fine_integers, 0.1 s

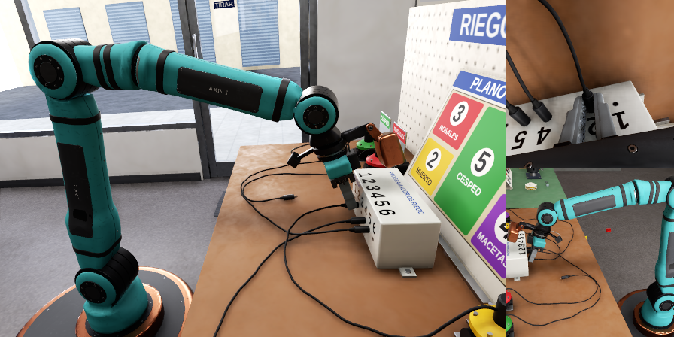R 732 -139 51, 33 -3 -94, 10 100 0, 12. Camera 531 -771 425, -1 92 -40, 100 -2 -8
73152,-13924,5115,1340,27982,-255,1230

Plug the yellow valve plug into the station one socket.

73117,-13937,5191,1339,27998,-245,2730
